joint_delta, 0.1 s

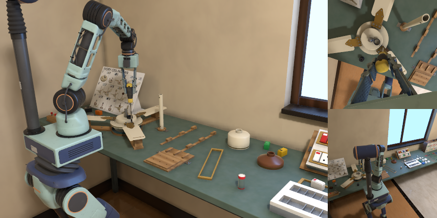R joints 53 22 77 110 -22 66 -4, 431 81 258, 0 3 -100, 58 -81 -2, 31. Torso joints 322. Base. Camera -651 -1167 689, 69 65 -31, 67 -74 -3

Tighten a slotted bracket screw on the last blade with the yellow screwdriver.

R462447435508547476739491
